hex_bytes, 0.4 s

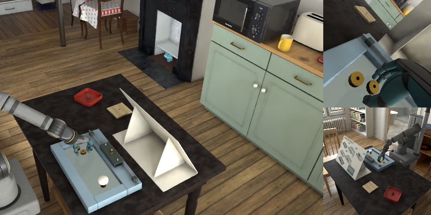R -270 1081 1104, 0 100 0, 82 0 57, 36, tips 13 15 105, 20 63 105, 5 63 105. Base. Camera 1851, 5 59 81, 100 -8 0

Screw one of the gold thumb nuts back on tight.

800800800800800800B447FA7F28088067E68068007E9807800800800
